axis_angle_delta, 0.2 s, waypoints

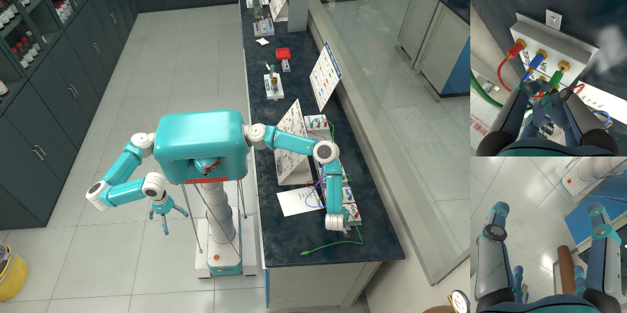R 401 -120 1176, 0 0 -100, 0 100 0, 126, tips 0 -73 123, 72 0 123, 0 72 123, -72 0 123. L 302 633 937, -60 37 -71, 60 -38 -70, 0, tips 0 -18 96, 6 0 122, 0 17 68, -10 0 123. Base. Camera 1050 222 2226, -67 -5 -74, 3 100 -8

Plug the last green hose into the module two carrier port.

right position: 0.0 0.0 0.0; thumb: 0.0 0.0 0.0
left position: 0.0 0.0 -0.5; rotation: -0.02 -1.00 0.09 0.1; thumb: 0.0 -0.6 -1.1; index: -1.1 0.0 -0.7; middle: 0.0 0.1 1.1; ring: 1.0 0.0 -0.5
